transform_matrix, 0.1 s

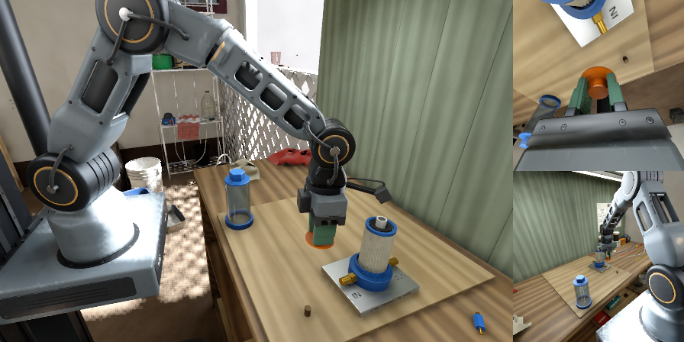R 508 -140 159, 1 0 -100, -19 -98 0, 28. Base. Camera 293 -525 497, 20 88 -43, 97 -22 -1
matrix: 0.981 -0.193 0.012 0.508 -0.193 -0.981 -0.002 -0.140 0.012 0.000 -1.000 0.159; gripper: 0.028
base: 0.000 0.000 0.000

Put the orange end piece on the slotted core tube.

matrix: 0.981 -0.193 0.012 0.540 -0.193 -0.981 0.002 -0.146 0.012 -0.004 -1.000 0.202; gripper: 0.018
